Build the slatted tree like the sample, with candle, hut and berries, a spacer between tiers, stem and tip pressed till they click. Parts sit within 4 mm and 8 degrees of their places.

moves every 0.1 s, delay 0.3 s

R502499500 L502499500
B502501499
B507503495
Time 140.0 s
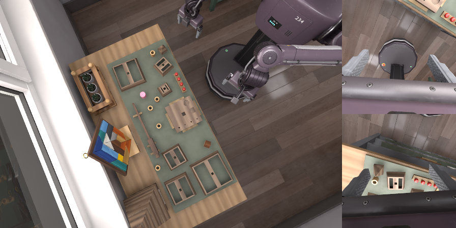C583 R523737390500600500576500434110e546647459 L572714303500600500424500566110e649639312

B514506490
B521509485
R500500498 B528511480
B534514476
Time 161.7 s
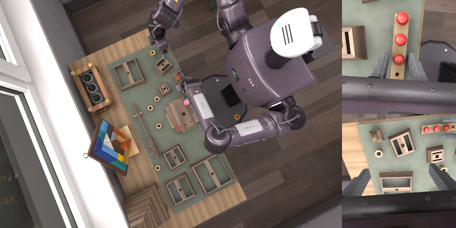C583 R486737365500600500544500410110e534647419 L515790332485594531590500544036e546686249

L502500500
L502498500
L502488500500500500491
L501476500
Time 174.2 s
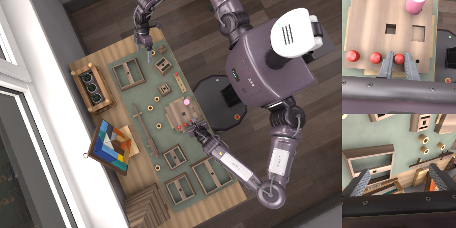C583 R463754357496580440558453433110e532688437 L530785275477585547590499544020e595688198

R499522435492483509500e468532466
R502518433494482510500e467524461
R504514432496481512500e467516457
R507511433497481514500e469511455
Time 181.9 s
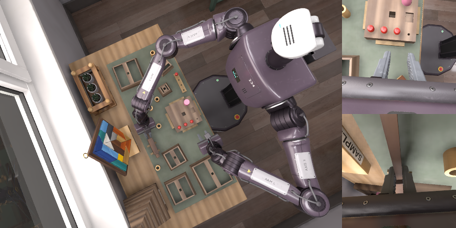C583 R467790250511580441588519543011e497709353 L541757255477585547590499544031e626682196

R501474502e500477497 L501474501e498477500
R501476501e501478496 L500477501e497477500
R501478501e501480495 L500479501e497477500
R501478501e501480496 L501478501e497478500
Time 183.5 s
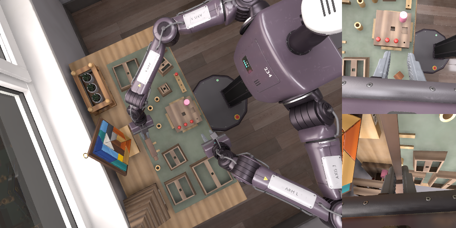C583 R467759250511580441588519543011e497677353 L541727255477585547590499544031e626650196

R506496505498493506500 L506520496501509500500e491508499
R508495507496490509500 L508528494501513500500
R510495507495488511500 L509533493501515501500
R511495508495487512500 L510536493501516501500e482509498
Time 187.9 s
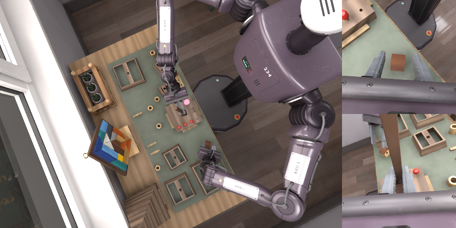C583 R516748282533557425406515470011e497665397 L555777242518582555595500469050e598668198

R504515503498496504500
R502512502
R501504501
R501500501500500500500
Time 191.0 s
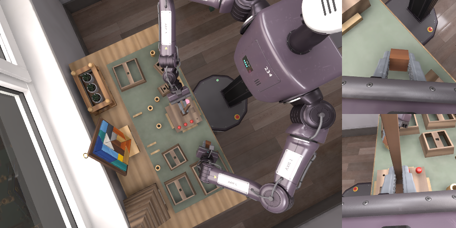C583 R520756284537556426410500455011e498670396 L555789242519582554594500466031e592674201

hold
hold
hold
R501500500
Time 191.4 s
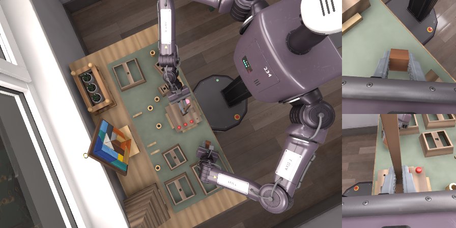C583 R520754284536558427410500456011e498668397 L555789242520582554594500466031e592674200

R501502501499500500500
R501503501
R501505501
R501505501
R501505501
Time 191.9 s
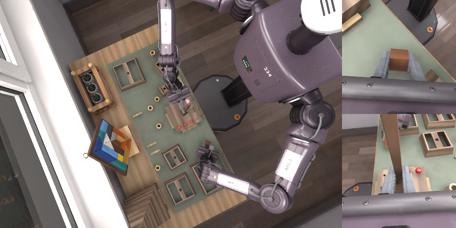C583 R520754284536557426410500456011e498668397 L555789242519582554594500466031e592674200

R501505501
R501499501
hold
hold
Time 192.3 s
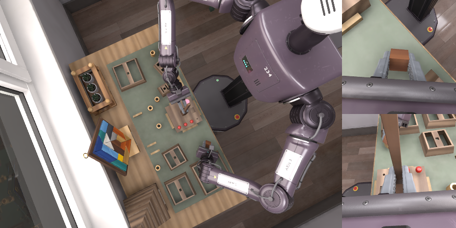C583 R520756284536557426410500456011e498669397 L555789242519582554594500466031e592674200

hold
hold
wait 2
R501501500
R501502500
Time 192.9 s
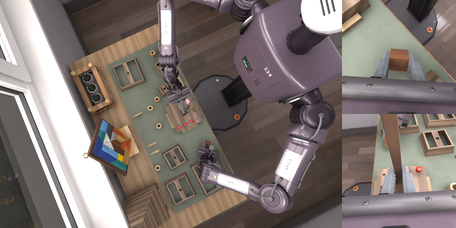C583 R520756284536557426410500456011e498669397 L555789242520582554594500466031e592674200

R501503501
R501504501
hold
R501503501
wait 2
R501502500
R500502500
R500503501
R499502502
R500503502
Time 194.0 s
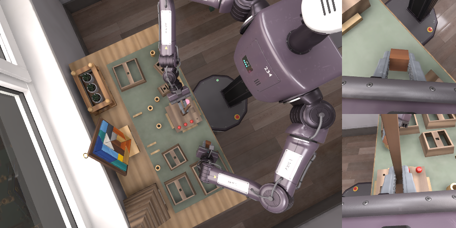C583 R520756284536557426410500456011e498670396 L555789242520582554594500466031e592674201

R501503502
R501503503
hold
R502503502
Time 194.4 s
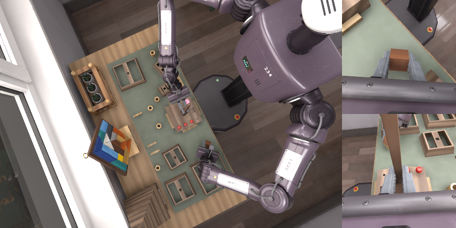C583 R520756284537556426410500456011e498670397 L555789242520582554594500466031e592674201

R503503501
hold
R502503500
R502503500
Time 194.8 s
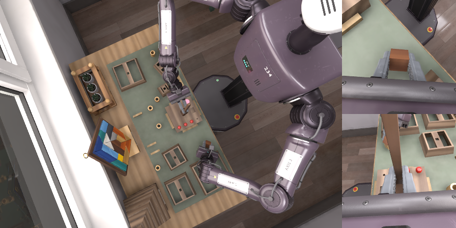C583 R520756284536556426410499456011e498670397 L555789242520582554594500466031e592674201

R502503500
R501502499
hold
R500503500
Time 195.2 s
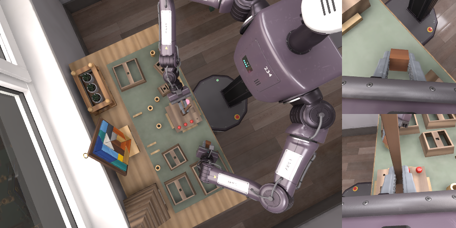C583 R520756284536557426410499456011e498670396 L555789242520582554594500466031e592674201

R499502501
R498502501
R498503501
R498503502
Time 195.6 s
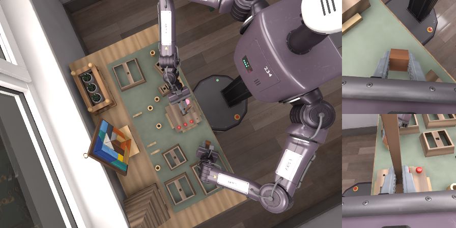C583 R520756283536557426410500456011e498670396 L555789242520582554594500466031e592674201

R498503503
R498503504500501501500
hold
R499503504
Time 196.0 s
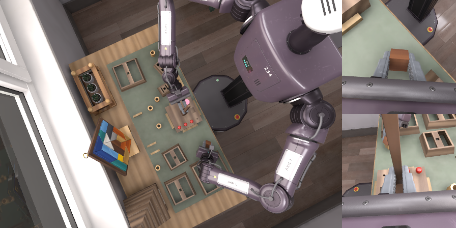C583 R520756284537556426410501455011e498670396 L555789242519582554594500466031e592674201

hold
R500504504
R501504503
R501504503
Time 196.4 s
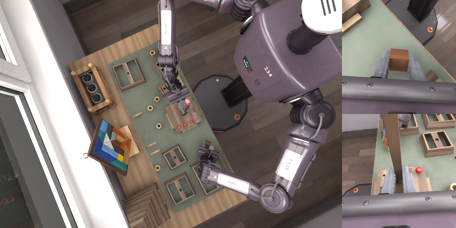C583 R519756284537555425410500456011e498670397 L555789242519582554594500466031e592674200

R502504503
hold
R503504503
R504504502
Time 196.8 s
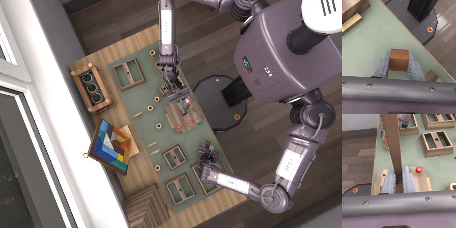C583 R520756284536555425410500456011e498670398 L555789242519582554594500466031e592674200

R504503501
R504504501
R504503501
R503503500
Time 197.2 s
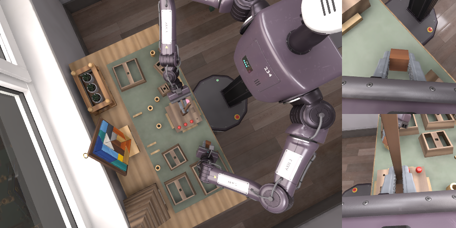C583 R520756284536555425410499456011e498670398 L555789242520582554594500466031e592674200

R503503499
R503503499
R502503499
hold
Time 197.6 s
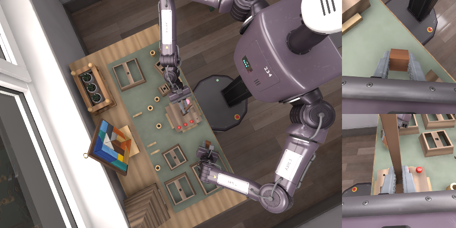C583 R520756284535556425410499456011e498670397 L555789242520582554594500466031e592674201

R501502500
R500502501
R500503501
R500503500
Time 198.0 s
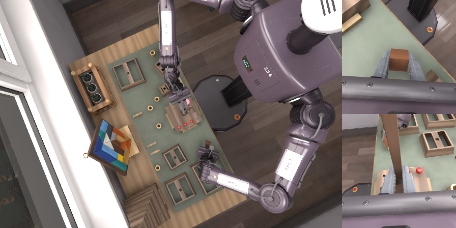C583 R520756283536556426410499456011e498670396 L555789242520582554594500466031e592674200

R499503500
R498503501
R497503502
hold
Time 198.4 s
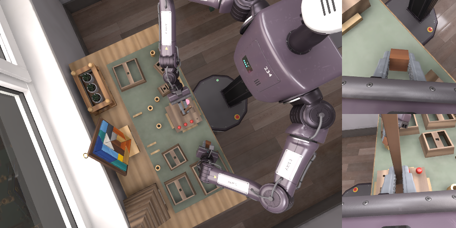C583 R520756283536556426410500456011e498670396 L555789242519582554594500466031e592674200

R497503502
R497503503
R496503503
R498503504
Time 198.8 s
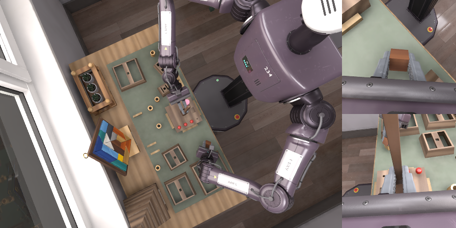C583 R520756283537555426410501456011e498671396 L555789242519582554594500466031e592674201

R498504504
hold
R500504504
R500504505
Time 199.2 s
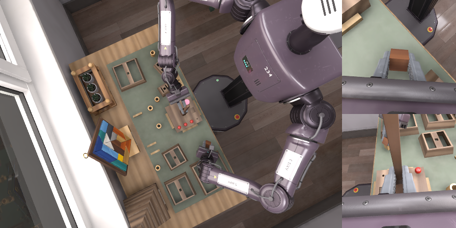C583 R519756284537555425410501456011e498670397 L555789242519582554594500466031e592674200

hold
R500504504
hold
R501504504
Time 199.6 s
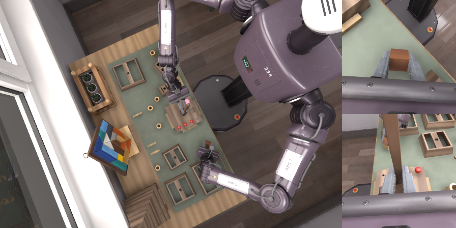C583 R519756284537555425410500456011e498671397 L555789242519582554594500466031e592674200

R502504504
R503504504
R504504503
R504504503
